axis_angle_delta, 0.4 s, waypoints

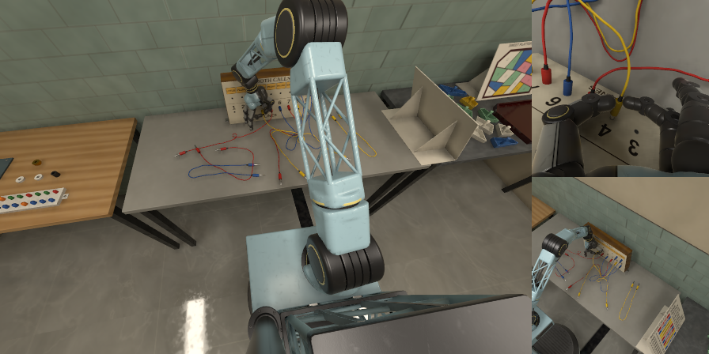R 835 89 81, 11 -29 -95, -32 90 -31, 10, tips 0 -20 158, 30 94 176, 0 14 161, -30 95 176. Base. Camera 9 194 781, 52 -8 -85, -14 -99 0

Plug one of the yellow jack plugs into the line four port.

position: -0.5 -0.1 -0.4; rotation: 0.17 -0.71 -0.68 10.1; gripper: 2.0; thumb: 0.0 -0.6 0.0; index: 0.0 0.9 -0.4; middle: 0.0 0.7 -0.1; ring: 0.0 0.8 -0.4
base: 0.0 0.0 0.0
